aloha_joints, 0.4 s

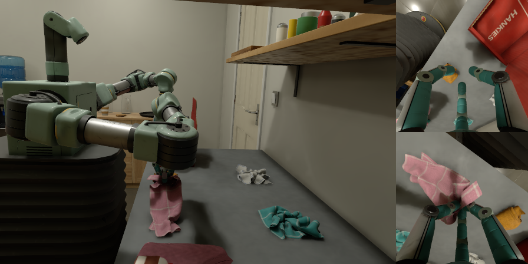R joints 82 19 -78 123 -136 128 147, 365 -35 110, 0 0 -100, 0 100 0, 0, tips 0 -13 147, 5 2 147, -5 3 147. L joints 119 65 -104 130 -110 112 97, 357 302 191, 0 0 -100, 34 94 0, 33, tips 0 24 147, 21 -12 147, -21 -12 146. Torso joints 307. Base. Camera 386 -898 443, 10 98 -20, 100 -9 4
[2.074, 1.138, -1.815, 2.262, -1.919, 1.957, 1.685, 0.23, 0.000, 0.024, 0.147, 0.021, -0.012, 0.147, -0.021, -0.012, 0.146, 1.440, 0.331, -1.359, 2.140, -2.381, 2.232, 2.569, 0.00, 0.000, -0.013, 0.147, 0.005, 0.002, 0.147, -0.005, 0.003, 0.147, 0.307, 0.000, 0.000, 0.000]

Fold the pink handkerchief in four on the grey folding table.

[2.073, 1.138, -1.814, 2.263, -1.919, 1.956, 1.686, 0.23, 0.000, 0.024, 0.147, 0.021, -0.012, 0.147, -0.021, -0.012, 0.147, 1.408, 0.159, -1.404, 2.013, -2.440, 2.206, 2.622, 0.09, 0.000, 0.004, 0.138, -0.017, -0.010, 0.131, 0.016, -0.010, 0.131, 0.307, 0.000, 0.000, 0.000]
